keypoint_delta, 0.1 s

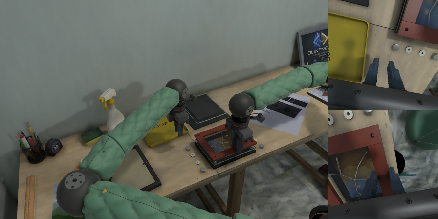R 225 781 755, 0 100 -1, 39 -1 -92, 26. L -3 752 842, 0 100 0, 39 0 -92, 20. Camera 844, -5 60 80, 100 9 0

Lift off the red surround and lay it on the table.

R500491500510500477490501524 L500500500
